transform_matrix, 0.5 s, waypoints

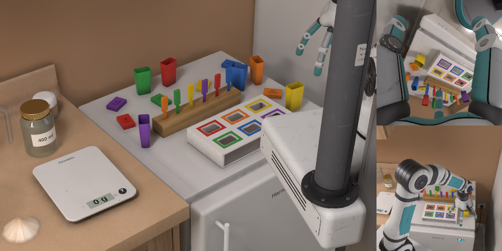R 505 -122 242, 0 0 -100, 0 100 0, 158, tips 0 -90 147, 85 -28 147, 53 73 147, -53 73 147, -85 -28 147. Base. Camera -721 596 1001, 79 -22 -57, -27 -96 -1
matrix: -1.000 0.000 -0.002 0.505 0.000 1.000 -0.001 -0.122 0.002 -0.001 -1.000 0.242; gripper: 0.158; thumb: 0.000 -0.090 0.147; index: 0.085 -0.028 0.147; middle: 0.053 0.073 0.147; ring: -0.053 0.073 0.147; little: -0.085 -0.028 0.147
base: 0.000 0.000 0.000

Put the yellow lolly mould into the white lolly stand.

base: 0.081 -0.037 0.000
